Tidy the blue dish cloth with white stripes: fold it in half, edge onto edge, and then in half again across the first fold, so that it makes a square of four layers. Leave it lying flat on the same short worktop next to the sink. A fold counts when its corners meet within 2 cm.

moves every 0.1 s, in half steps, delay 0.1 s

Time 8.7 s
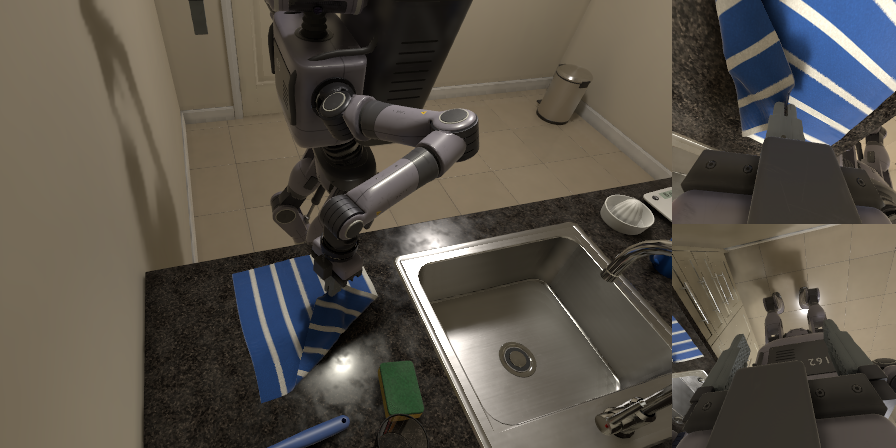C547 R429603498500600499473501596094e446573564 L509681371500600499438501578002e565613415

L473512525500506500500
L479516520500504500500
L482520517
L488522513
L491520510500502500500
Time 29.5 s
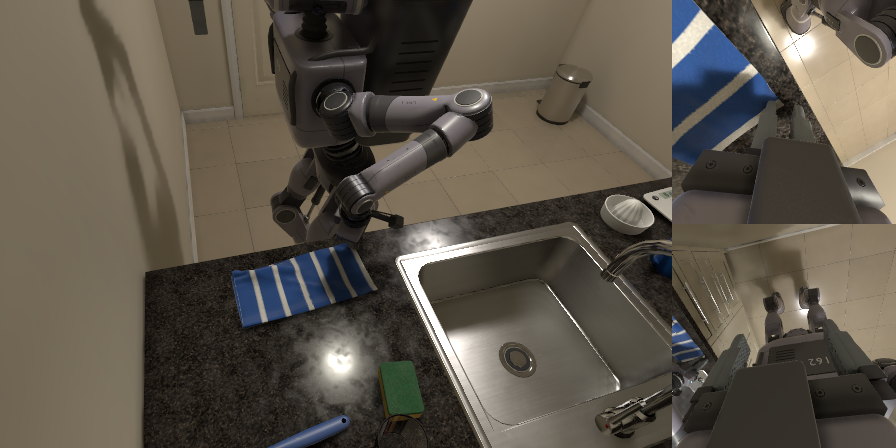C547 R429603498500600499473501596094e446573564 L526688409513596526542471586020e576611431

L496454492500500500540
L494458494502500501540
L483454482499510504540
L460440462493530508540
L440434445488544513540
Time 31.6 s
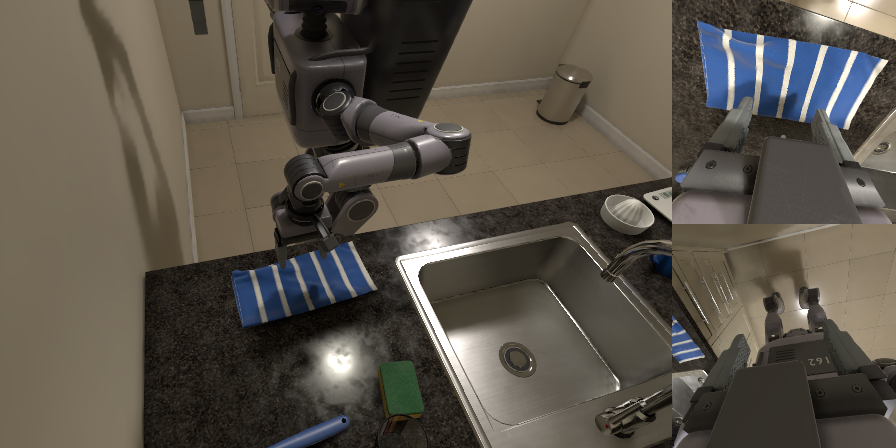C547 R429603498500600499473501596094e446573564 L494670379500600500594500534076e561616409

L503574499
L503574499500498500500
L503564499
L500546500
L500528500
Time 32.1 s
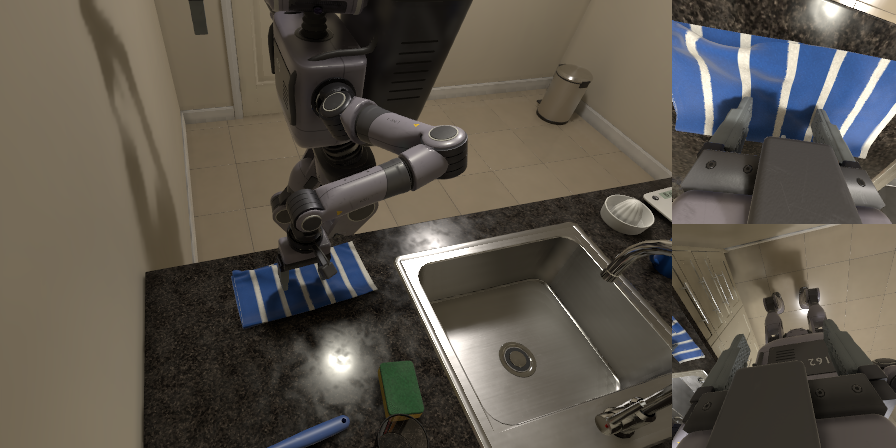C547 R429603498500600499473501596094e446573564 L495689379500600500594500534076e560618408

L500514500
L500512500
L500510500
L500508500
hold
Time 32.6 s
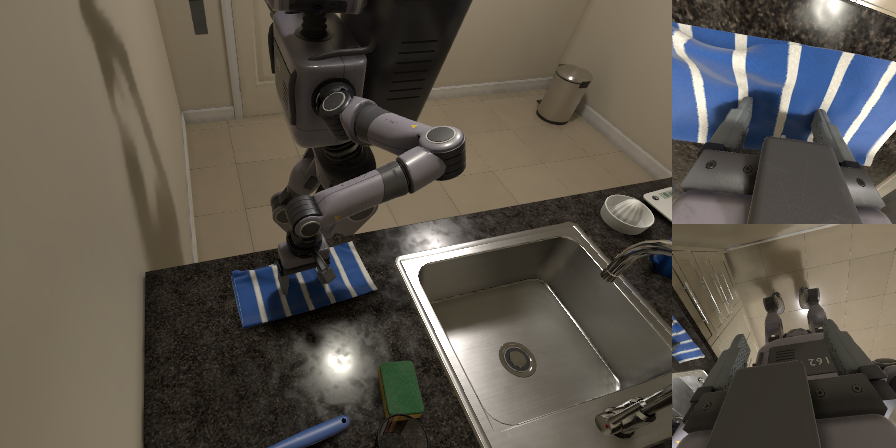C547 R429603499500600499473501596094e446573564 L495691379501600500594499534076e559618407

L500506500
hold
L498506499501500503490
L496506499499500502490
L494506498499500502490
L492506498
L490506497499500502490
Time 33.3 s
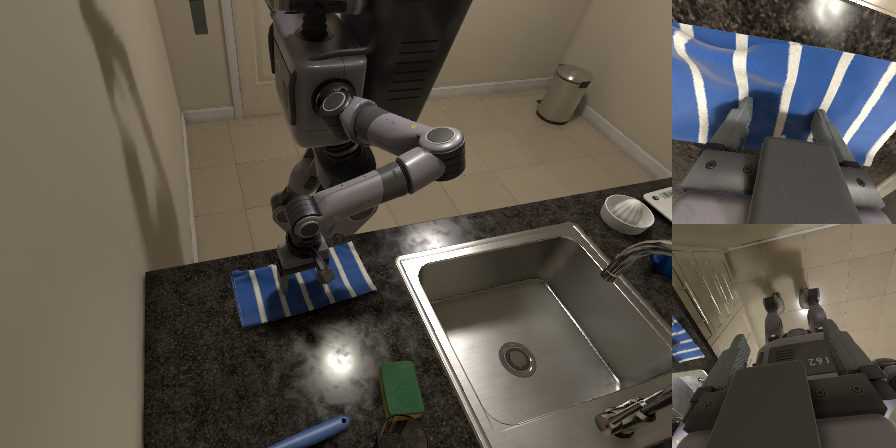C547 R429603499500600499473501596094e446573564 L494691379501600500594499534066e559618407

L491506495499500502490
L495506496499500502490
L500506500501500503490
L504506501
L504506501500500500490
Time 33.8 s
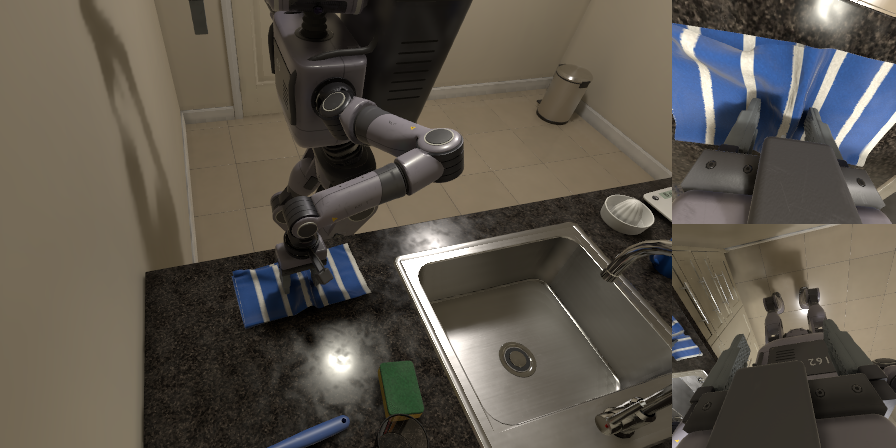C547 R429603499500600499473501596094e446573564 L494691379500600500594500534056e558618406

L506506502500500500490
L506506502499500502490
L508506502500500500490
L508506502500500500490
L508506502500500500490
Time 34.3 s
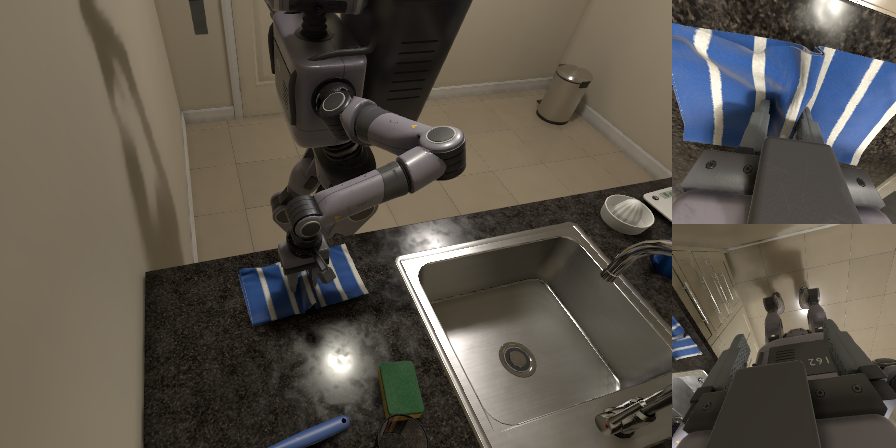C547 R429603499500600499473501596094e446573564 L495691379501600500594499534027e559618407

L504506501502500501490
L502506501502500501490
L500506500500500500491
L500506500500500500492
L498506499500500500495
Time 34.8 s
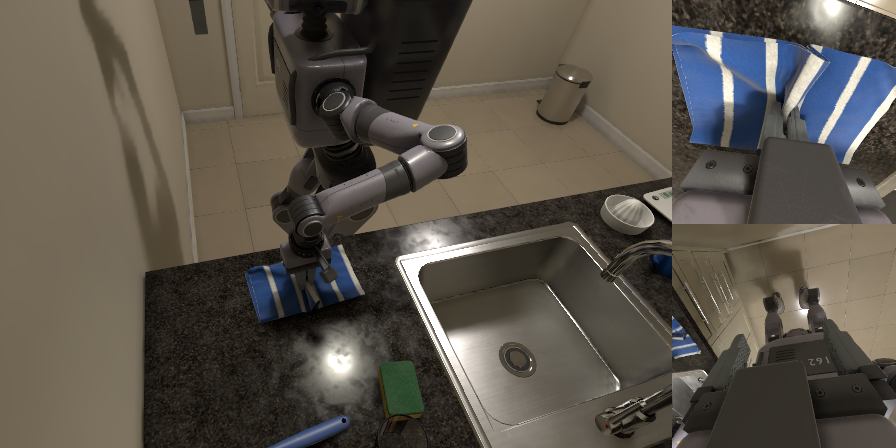C547 R429603499500600499473501596094e446573564 L496691379500600500594500534009e560617408

L498506499500500500495
hold
hold
L500496500
L498482499
L496456499
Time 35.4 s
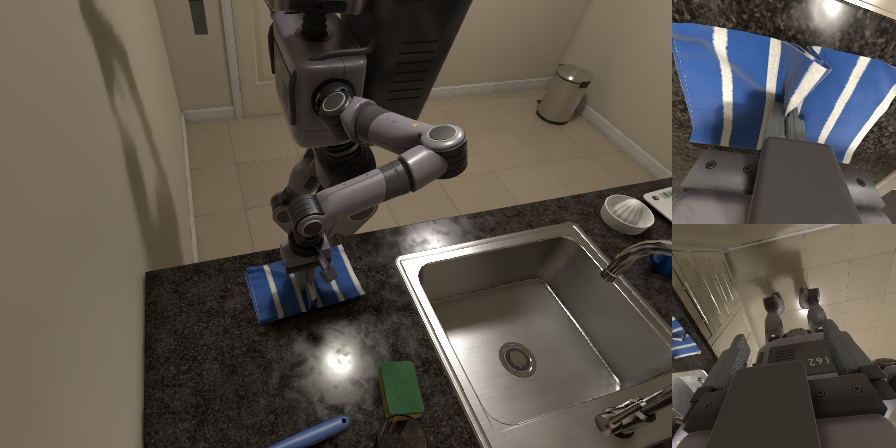C547 R429603498500600499473501596094e446573564 L496691379500600500594500534006e560617408

L494434498500502500500
L488426498499504502500
L482426498499510504500
L476428496498524508500
L470432495498536512500
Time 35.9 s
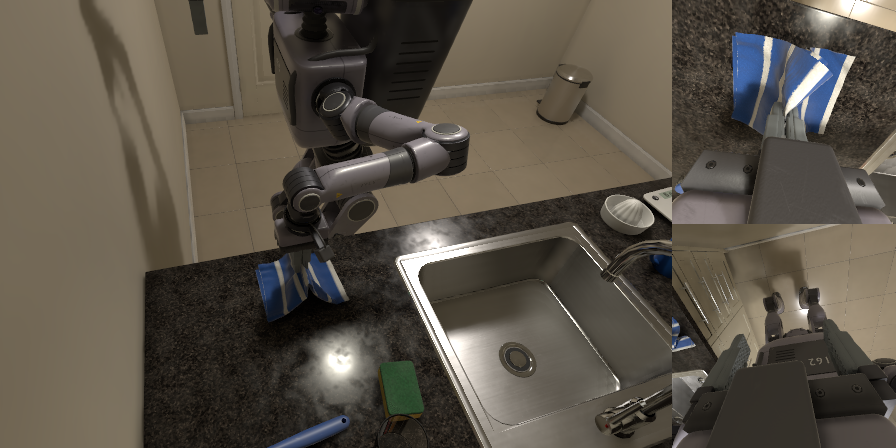C547 R429603498500600499473501596094e446573564 L492673379498600499596502529006e560616408

L462438494498542514500
L454444494498544514500
L449458494500540513500
L449474494501534511500
L462488494499524508500
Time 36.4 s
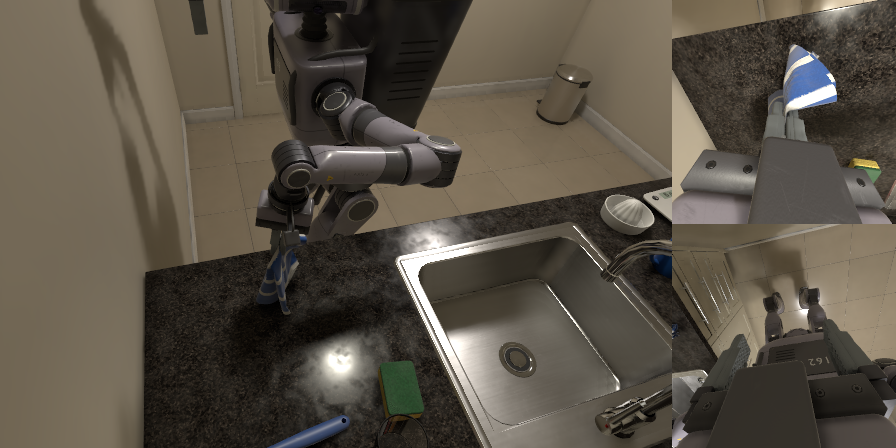C547 R429603498500600499473501596094e446573564 L481659377486599501599514492006e555620403

L476496496501514504500
L488498498501506503500
hold
hold
hold
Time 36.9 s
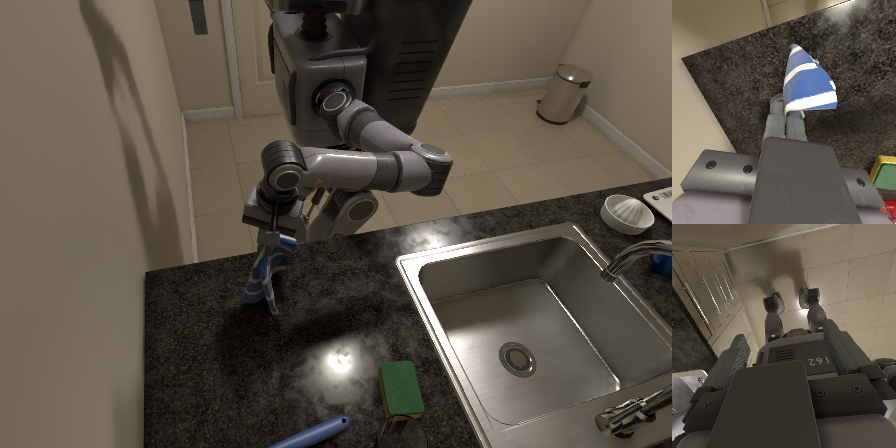C547 R429603498500600499473501596094e446573564 L476658377483599504597517483006e551623400

hold
hold
hold
hold
hold
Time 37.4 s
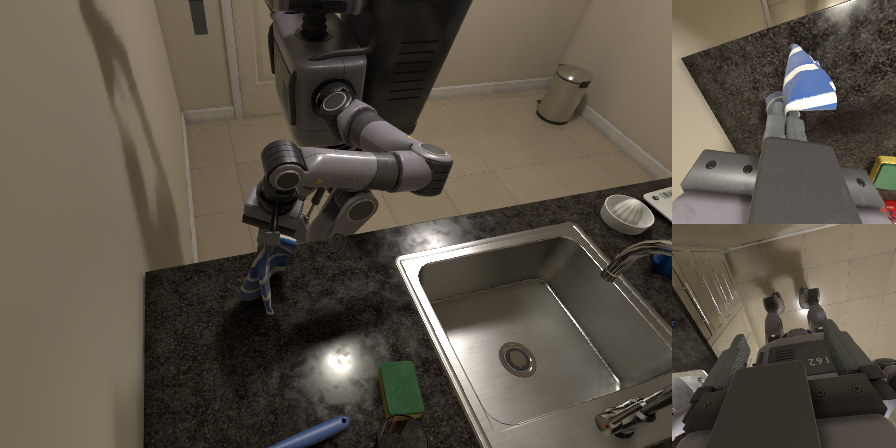C547 R429603498500600499473501596094e446573564 L476658377483599503597517483006e551623400

hold
hold
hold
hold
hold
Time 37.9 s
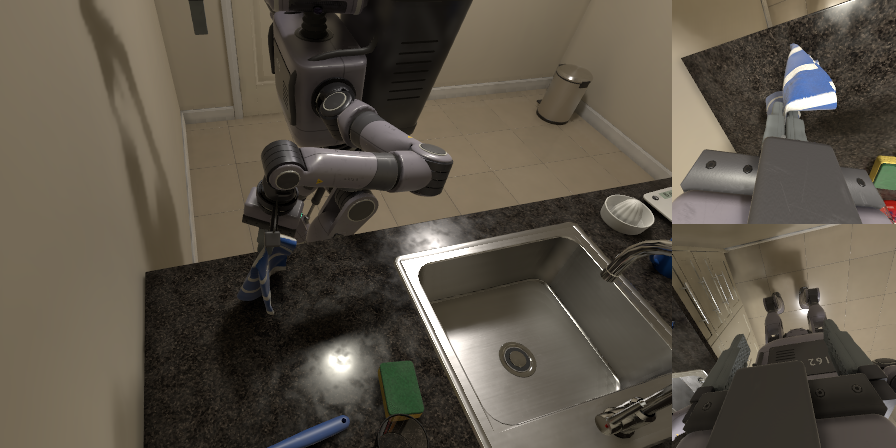C547 R429603498500600499473501596094e446573564 L476658377483599503597517483006e551623400

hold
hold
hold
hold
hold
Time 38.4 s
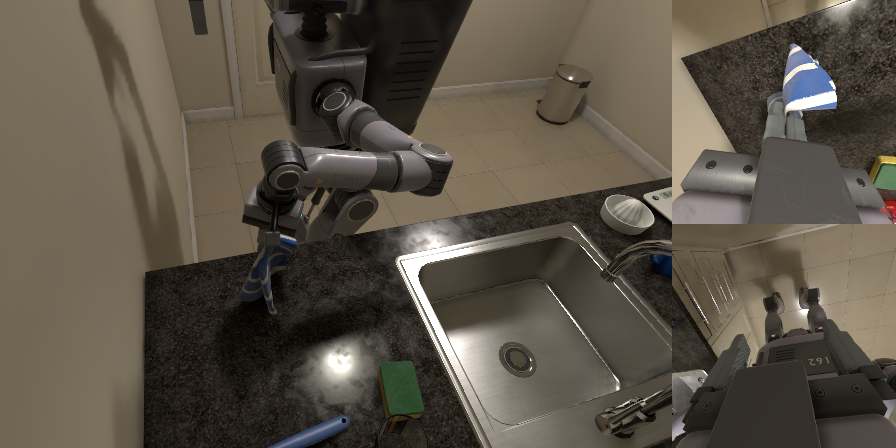C547 R429603498500600499473501596094e446573564 L476658377483599503597517483006e551623400

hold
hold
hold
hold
L507502498499500504500
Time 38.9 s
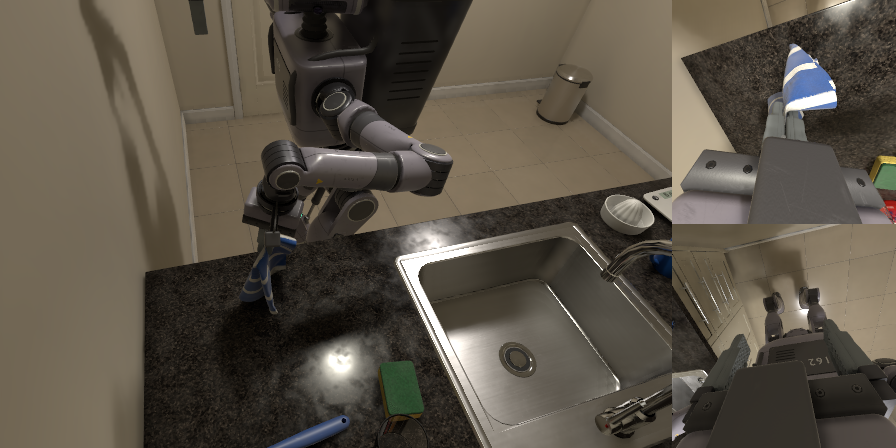C547 R429603498500600499473501596094e446573564 L476658377483599503597517483006e551623400

L516506495495500509500
L530512491493500517500
L542516486492502525500
L547520484491502529500
L549524484491502529500
